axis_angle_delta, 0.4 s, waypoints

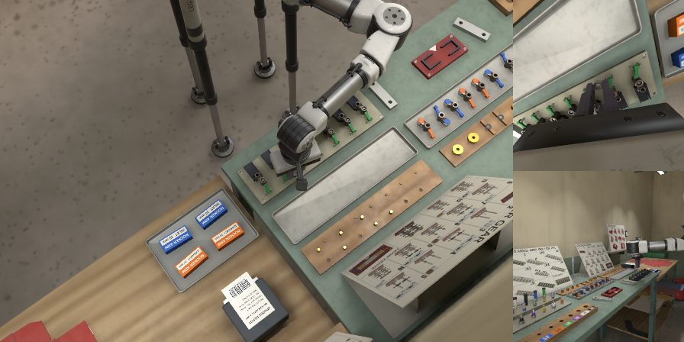R 687 -93 915, -1 0 -100, -4 -100 0, 16. Base. Camera 1161 -326 2236, -36 10 -93, 40 92 -5

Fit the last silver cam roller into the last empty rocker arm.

position: -8.5 -3.5 -0.8; rotation: 0.00 0.00 1.00 11.8; gripper: 1.3
base: 0.0 0.0 0.0
